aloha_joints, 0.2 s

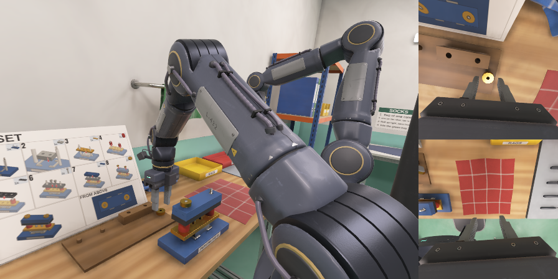R joints 0 3 -10 107 -20 68 -3, 369 -332 241, 0 1 -100, 0 -100 -1, 50. L joints -30 65 -8 71 -13 55 35, 534 -38 47, 0 0 -100, 0 -100 0, 42. Torso joints 513. Base. Camera 87 443 406, 50 -84 -20, -84 -53 9
[-0.523, 1.128, -0.137, 1.236, -0.230, 0.953, 0.604, 0.38, 0.009, 0.049, -0.172, 1.862, -0.357, 1.186, -0.051, 0.45, 0.513, 0.000, 0.000, 0.000]

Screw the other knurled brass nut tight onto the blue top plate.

[-0.513, 1.163, -0.140, 1.238, -0.233, 0.911, 0.602, 0.38, 0.009, 0.049, -0.172, 1.863, -0.356, 1.186, -0.051, 0.45, 0.513, 0.000, 0.000, 0.000]
